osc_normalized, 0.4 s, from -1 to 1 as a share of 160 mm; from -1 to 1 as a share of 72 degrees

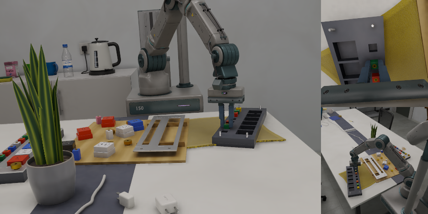R 571 258 45, 0 0 -100, -36 -93 0, 17. Base. Camera 1643 87 355, -97 -4 -22, -3 100 -7

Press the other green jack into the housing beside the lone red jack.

[0.000, 0.000, 0.000, 0.000, 0.000, 0.000, 0.51, 0.000, 0.000, 0.000]
